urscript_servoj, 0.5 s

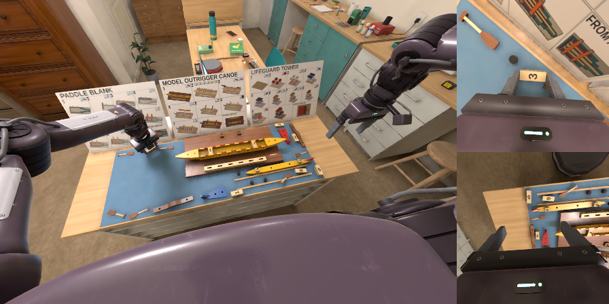R joints -3 120 -9 106 -69 25 109, 385 -490 271, 0 0 -100, 0 100 0, 110. L joints 86 25 -126 57 -51 2 -17, 639 287 34, 21 15 -97, 57 -82 0, 51. Torso joints 785. Base. Camera 125 -16 683, 53 -11 -84, -20 -98 0
servoj([-0.0485, 2.0935, -0.1641, 1.8451, -1.2093, 0.4437, 1.8966]) # right
rq_move(0) # right
servoj([1.5093, 0.4392, -2.1960, 0.9912, -0.8963, 0.0369, -0.2890]) # left
rq_move(137) # left
set_torso([0.785])
set_base([0.000, 0.000, 0.0000])

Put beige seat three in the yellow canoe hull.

servoj([-0.0507, 2.0935, -0.1633, 1.8432, -1.2088, 0.4442, 1.8957]) # right
servoj([1.6072, 0.4048, -2.1041, 1.1955, -1.0568, -0.0478, -0.1239]) # left
rq_move(160) # left
set_base([0.000, 0.000, 0.0001])
